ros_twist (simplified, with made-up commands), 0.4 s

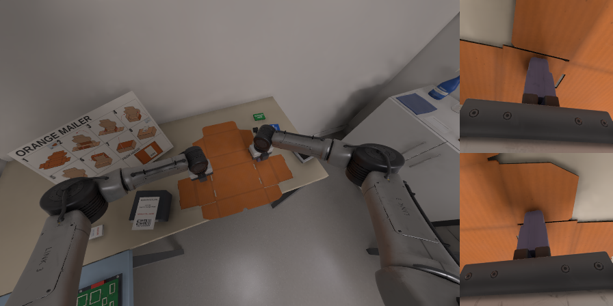R 559 -202 15, 0 0 -100, 20 -98 0, 0. L 502 72 15, 1 0 -100, 21 -98 0, 0. Base. Head -9 60. Camera 227 -10 679, 49 -8 -87, -16 -99 0

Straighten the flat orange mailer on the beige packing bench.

right_twist: {linear: {x: -0.048, y: -0.022, z: 0.061}, angular: {x: 0.00, y: -0.02, z: -0.02}}
right_gripper: {position: 0.000}
left_twist: {linear: {x: -0.042, y: 0.006, z: 0.059}, angular: {x: 0.00, y: 0.00, z: -0.02}}
left_gripper: {position: 0.000}
cmd_vel: {linear: {x: -0.001, y: 0.000}, angular: {z: -0.001}}
head: {pan: 0.00, tilt: 0.00}
